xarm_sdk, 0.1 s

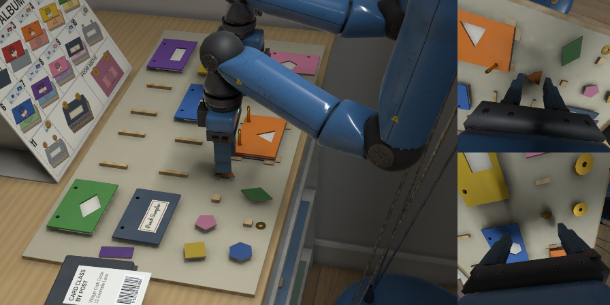R 473 -148 50, 0 0 -100, -100 -3 0, 94. L 432 104 48, 0 0 -100, -12 99 0, 41. Base. Camera 106 1167 918, 23 -76 -61, -96 -27 -2
right.set_servo_cartesian([472.5, -148.2, 49.8, -179.9, 0.2, -88.2])
right.set_gripper_position(849)
left.set_servo_cartesian([432.2, 104.3, 48.3, -179.8, 0.0, -173.2])
left.set_gripper_position(370)
base.move(0.0, 0.0, 0.0)

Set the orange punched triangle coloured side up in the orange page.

right.set_servo_cartesian([506.9, -208.9, 49.5, -179.6, -0.2, -88.2])
left.set_servo_cartesian([432.3, 104.3, 48.2, -179.8, 0.0, -173.2])
base.move(0.0, 0.1, 0.0)
